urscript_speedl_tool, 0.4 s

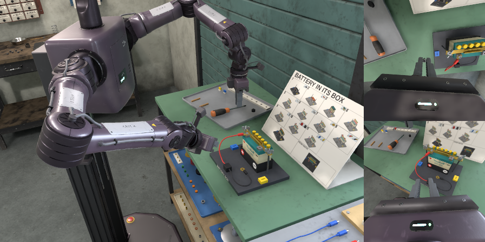R 51 634 871, 49 61 62, 78 0 -62, 21. L 181 620 1116, 0 100 0, 12 0 -99, 9. Base. Camera 814, -4 52 85, 100 8 0

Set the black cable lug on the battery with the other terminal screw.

speedl(in_tool([-0.002, 0.002, -0.001, 0.00, 0.00, 0.00]), a=5) # right
rq_move(207) # right
speedl(in_tool([0.001, 0.003, 0.000, 0.00, 0.00, 0.00]), a=5) # left
rq_move(255) # left
set_base([0.074, -0.242, 0.322])
